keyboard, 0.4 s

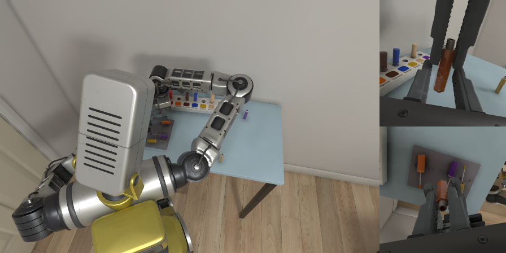R -90 823 617, 0 100 0, 33 -1 -94, 15. L -89 850 617, 94 0 33, 33 0 -94, 29. Base. Camera 999, 3 84 55, 100 -3 0

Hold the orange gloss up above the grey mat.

R> z15 L> x29
